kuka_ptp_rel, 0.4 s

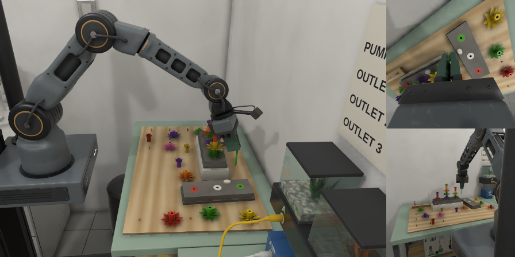R joints 6 33 89 -10 37 -156, 629 -79 154, 35 -14 -93, -38 -92 0, 5. Torso joints 521. Base. Camera 386 -848 613, 14 88 -45, 99 -14 3

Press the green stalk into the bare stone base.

PTP_REL {A1 2.71, A2 2.76, A3 0.50, A4 -0.69, A5 -3.14, A6 0.96}
GRIP(0.3)
